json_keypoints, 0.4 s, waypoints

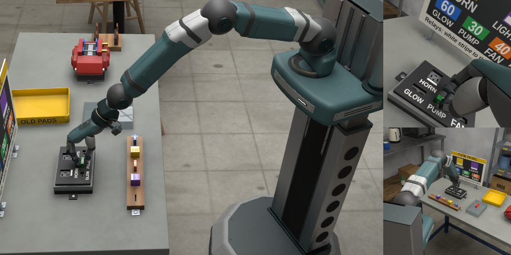R 780 -89 57, 7 16 -98, 93 -37 0, 3, tips 14 37 125, 21 55 126, 6 56 125. Base. Camera 1096 1080 1206, -39 -66 -64, -89 45 7
{"arm": {"points": [772.3, -107.7, 175.3, 769.6, -84.2, 57.1, 791.2, -92.9, 57.1], "thumb": [14.3, 37.1, 124.6], "index": [20.8, 55.1, 125.9], "middle": [5.5, 55.6, 125.1]}, "base": [0.0, 0.0, 0.000]}

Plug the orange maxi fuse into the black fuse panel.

{"arm": {"points": [764.0, -99.2, 203.1, 750.6, -76.8, 84.0, 790.5, -90.4, 84.5], "thumb": [15.4, 25.8, 123.9], "index": [21.3, 67.9, 125.1], "middle": [5.7, 67.2, 125.3]}, "base": [0.1, 0.0, 0.000]}
